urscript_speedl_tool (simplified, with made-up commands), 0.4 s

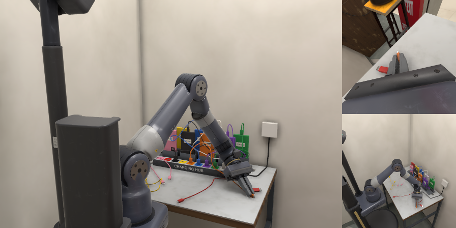R 301 575 1124, 37 64 -67, -87 0 -48, 7. Base. Camera 590, 0 22 97, 100 1 0

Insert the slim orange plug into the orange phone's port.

speedl(in_tool([0.100, -0.004, -0.129, 0.00, -0.09, -0.04]), a=5)
rq_move(255)
set_base([0.000, 0.000, 0.000])
